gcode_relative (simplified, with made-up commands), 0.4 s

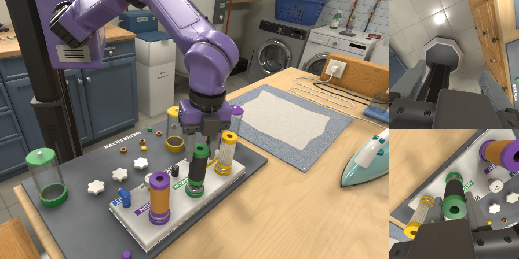R 376 -715 162, 0 0 -100, -100 -4 0, 39. L 417 -75 247, 0 0 -100, 0 -100 0, 94. Base. Camera 244 -1114 509, 23 79 -56, 97 -22 8

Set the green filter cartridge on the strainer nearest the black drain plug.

T1 G91 G1 X-0.6 Y-0.3 Z-11.4 A0.0 B0.0 C0.0 S33.2
